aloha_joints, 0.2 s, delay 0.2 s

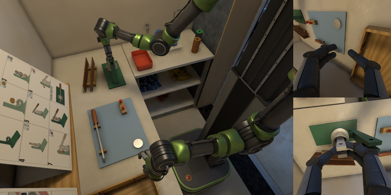R joints 40 25 75 -28 -77 -128, 492 -625 226, 0 6 -100, 2 100 6, 16, tips 0 -17 145, 12 16 146, -12 16 146. L joints -5 -2 105 -7 -92 -82, 498 120 198, 20 -56 -80, 6 83 -56, 28, tips 0 23 145, 12 -22 147, -12 -22 147. Torso joints 811. Base. Camera 553 363 993, -18 -58 -80, -94 33 -2
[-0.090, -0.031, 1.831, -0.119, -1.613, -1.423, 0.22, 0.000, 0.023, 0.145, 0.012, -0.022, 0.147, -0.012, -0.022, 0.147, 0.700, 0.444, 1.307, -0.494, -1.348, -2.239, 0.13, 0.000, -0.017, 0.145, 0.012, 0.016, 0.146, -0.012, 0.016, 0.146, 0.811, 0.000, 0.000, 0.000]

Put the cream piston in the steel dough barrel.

[-0.090, -0.031, 1.831, -0.119, -1.613, -1.423, 0.23, 0.000, 0.023, 0.145, 0.012, -0.022, 0.147, -0.012, -0.022, 0.147, 0.701, 0.444, 1.305, -0.494, -1.348, -2.239, 0.23, 0.000, -0.025, 0.145, 0.012, 0.024, 0.146, -0.012, 0.025, 0.147, 0.811, 0.000, 0.000, 0.000]
